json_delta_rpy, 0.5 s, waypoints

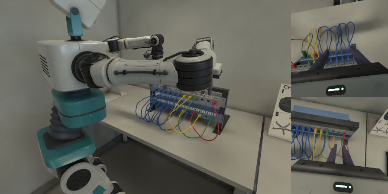R 559 -344 260, 48 13 -87, 26 -97 0, 21. L 485 -69 238, 8 2 -100, -26 97 0, 90. Base. Camera -152 -754 530, 58 73 -36, 78 -62 0

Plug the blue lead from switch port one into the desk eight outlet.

{"done": true}
